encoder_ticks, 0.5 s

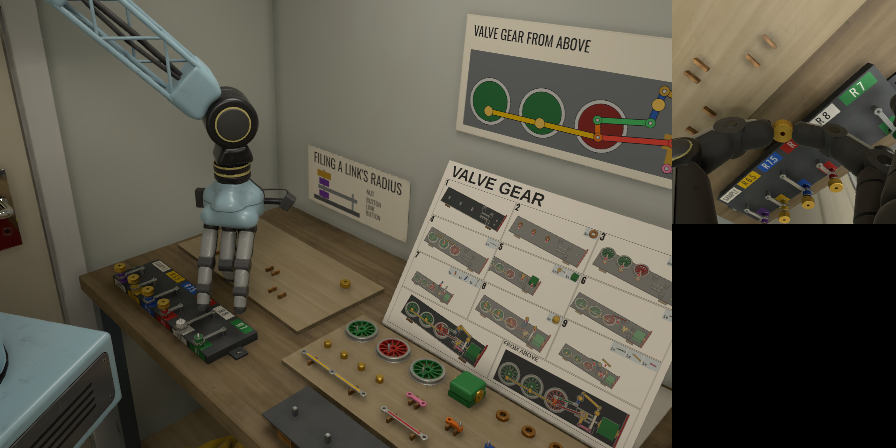R joints -37 54 -53 117 -114 -45 -65, 636 -33 72, 1 1 -100, -99 -14 -1, 15, tips 0 -21 158, 30 105 171, 0 17 160, -30 106 171. Torso joints 597. Base. Camera -212 -430 612, 87 23 -44, 26 -97 1
1623,2658,1451,3381,745,1536,1306,15,0,-21,158,30,105,171,0,17,160,-30,106,171,597,0,0,2048

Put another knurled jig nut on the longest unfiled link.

1552,2573,1490,3556,808,1641,1146,1,0,-20,157,30,105,170,0,13,159,-30,106,171,597,0,0,2048
